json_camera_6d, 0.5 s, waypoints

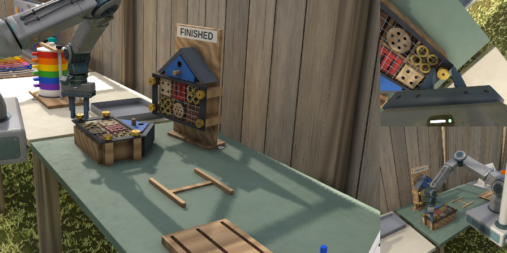R -394 -40 1745, -2 95 30, -98 -8 18, 39. Base. Camera 597, 3 -95 -30
{"arm": {"position": [-0.394, -0.040, 1.745], "rotation": [-0.196, 0.293, -0.936, -0.980, -0.080, 0.180], "gripper": 0.039}, "base": [0.000, 0.000, 0.000]}

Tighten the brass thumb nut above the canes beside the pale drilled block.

{"arm": {"position": [-0.395, -0.040, 1.745], "rotation": [-0.190, 0.293, -0.937, -0.982, -0.078, 0.174], "gripper": 0.020}, "base": [0.000, 0.000, 0.000]}
